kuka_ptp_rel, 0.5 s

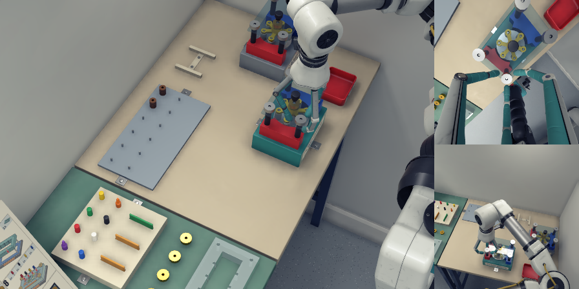R joints 117 67 -94 121 -75 100 38, 392 -242 143, 0 0 -100, -95 -30 0, 38, tips 0 -25 199, 22 12 200, -22 13 200. Torso joints 277. Base. Camera 48 793 1439, 29 -53 -80, -85 -52 4

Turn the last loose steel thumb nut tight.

PTP_REL {A1 0.04, A2 0.24, A3 0.10, A4 0.24, A5 -0.24, A6 -0.20, A7 -0.57}
GRIP(35.0)
SET_thumb({thumb_x 0.0, thumb_y 1.2, thumb_z 1.6})
SET_index({index_x -2.8, index_y -0.9, index_z 0.5})
SET_middle({middle_x 1.4, middle_y -2.6, middle_z 0.4})
